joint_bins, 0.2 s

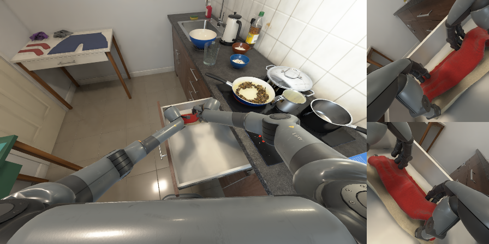R joints 54 33 -87 60 50 -24 38, 668 -124 772, -4 -2 -100, 91 42 -5, 68, tips 17 5 124, 27 89 125, 6 89 125, -16 89 121. L joints 33 8 -49 58 1 -53 58, 636 27 778, -3 0 -100, -100 -1 3, 67, tips 17 -5 124, 27 -88 125, 6 -89 125, -16 -89 121. Torso joints 746. Base. Head -2 55. Camera 122 -3 1490, 57 -2 -82, -3 -100 0

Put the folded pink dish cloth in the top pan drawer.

129 130 129 131 128 126 129 190 128 127 128 128 129 128 128 129 128 128 129 128 128 128 129 130 129 126 127 191 128 129 128 128 126 128 128 126 128 128 127 128 128 128 128 128 128 128
